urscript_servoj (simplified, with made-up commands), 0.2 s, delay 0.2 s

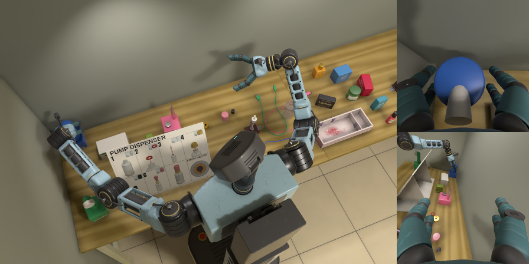R joints 32 40 10 106 -81 88 -146, 504 -232 318, 41 85 -35, 89 -28 37, 112, tips 19 -66 131, 19 66 131, -19 66 131, -19 -66 131. L joints 61 36 -14 43 -133 68 -115, 701 485 121, 62 -7 -78, -11 -99 0, 94, tips 19 54 131, 19 -57 131, -19 -55 131, -19 54 131. Torso joints 643. Base. Camera -221 260 1472, 42 -18 -89, -45 -89 -3
right: servoj([0.5595, 0.7029, 0.1766, 1.8580, -1.4144, 1.5360, -2.5486])
right: rq_move(0)
right: set_thumb([0.019, -0.066, 0.131])
right: set_index([0.019, 0.066, 0.131])
right: set_middle([-0.019, 0.066, 0.131])
right: set_ring([-0.019, -0.066, 0.131])
left: servoj([1.0635, 0.6352, -0.2516, 0.7456, -2.3263, 1.1922, -2.0149])
left: rq_move(40)
left: set_thumb([0.019, 0.054, 0.131])
left: set_index([0.019, -0.057, 0.131])
left: set_middle([-0.019, -0.055, 0.131])
left: set_ring([-0.019, 0.054, 0.131])
set_torso([0.643])
set_base([0.000, 0.000, 0.0000])

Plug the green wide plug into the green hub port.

right: servoj([0.5594, 0.7033, 0.1773, 1.8594, -1.4140, 1.5362, -2.5475])
left: servoj([1.0011, 0.7026, -0.2284, 0.9248, -2.2995, 1.2890, -1.9423])
left: rq_move(44)
left: set_index([0.019, -0.054, 0.131])
